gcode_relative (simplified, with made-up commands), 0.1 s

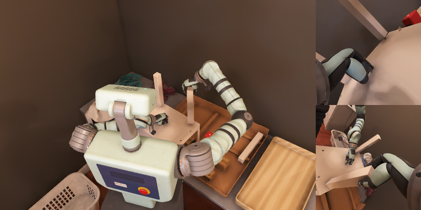R 503 -100 486, 15 7 -99, -9 99 5, 27, tips 12 11 104, 17 51 106, 3 51 106. L 475 35 244, 35 -24 -91, -75 51 -42, 0, tips 18 -37 68, 14 -41 105, 5 -37 62. Base. Camera -488 -314 1373, 67 27 -69, 29 -95 -9

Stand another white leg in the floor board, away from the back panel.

T1 G91 G1 X0.3 Y-0.3 Z-1.1 A0.0 B0.0 C0.0 S12.3
